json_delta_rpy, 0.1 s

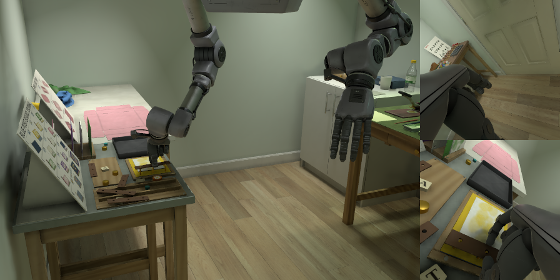R 43 -331 32, 3 -2 -100, -81 -59 -1, 9, tips 15 28 109, 22 60 110, 5 45 63, -12 42 56, -28 39 51. L 217 314 266, 0 0 -100, -100 0 0, 96, tips 15 12 123, 26 -105 124, 5 -106 125, -16 -106 122, -40 -102 103. Base. Camera 1147 414 595, -85 -40 -33, -43 90 0

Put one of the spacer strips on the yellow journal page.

{"right": {"position": {"x": 0.2, "y": 0.0, "z": -1.7}, "grip": 0.00}}
